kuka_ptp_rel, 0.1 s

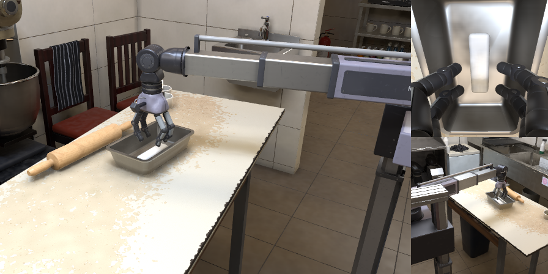R joints 74 160 183 0 -90 18, 280 -790 843, 0 0 -100, -2 -100 0, 48, tips 18 -32 146, 18 32 146, -18 32 146, -18 -32 146. Torso joints 759. Camera 1195 -129 1380, -80 -42 -43, -48 88 4

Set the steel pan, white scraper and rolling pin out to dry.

SET_torso({t1 9.0})
